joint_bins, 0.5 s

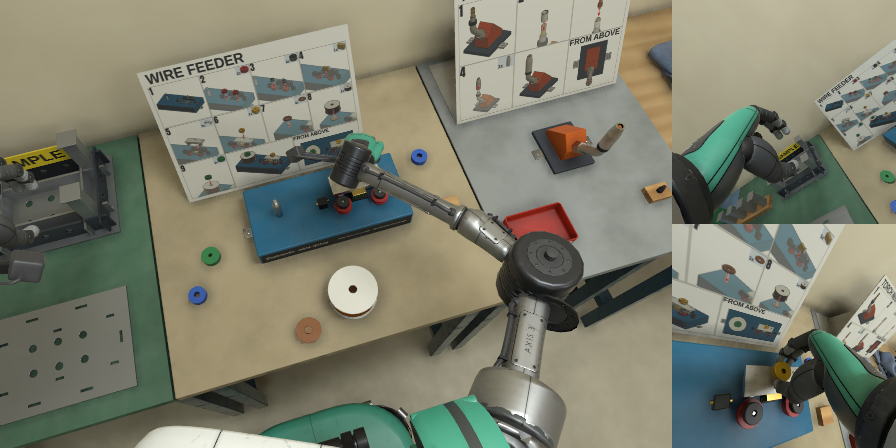R joints 77 45 -81 87 42 -74 75, 613 -252 101, -1 0 -100, 89 -46 0, 22, tips 11 28 124, 24 64 124, 6 65 125, -10 43 56, -22 42 51. L joints 90 66 -48 123 -115 84 -134, 488 220 443, 37 -3 -93, -92 8 -37, 43, tips 15 -18 124, 24 -76 126, 6 -76 126, -10 -40 66, -22 -39 60. Torso joints 292. Camera 111 -97 986, 41 -9 -91, -28 -96 -3

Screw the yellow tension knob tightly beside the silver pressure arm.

127 128 128 128 128 129 128 20 129 128 128 128 128 128 128 128 128 128 128 128 128 128 128 128 128 128 128 128 128 128 116 128 128 128 128 128 128 128 128 128 128 128 128 128 128 128 128
